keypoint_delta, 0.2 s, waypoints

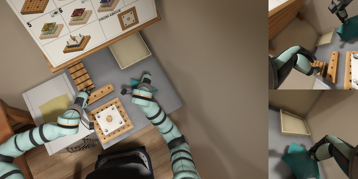R 58 1040 271, -3 100 7, 40 -5 92, 0, tips 12 30 105, 18 41 105, 4 41 106. L -197 980 181, 3 98 17, -16 18 -97, 24, tips 13 -21 104, 18 -58 105, 3 -58 105. Base. Camera 1147, 1 97 22, 100 -1 0

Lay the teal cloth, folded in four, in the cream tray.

R493485517504500497490499500t504531485i498482490m500489494 L500500500499502496501500505t500500500i499501499m501499500 B500500500
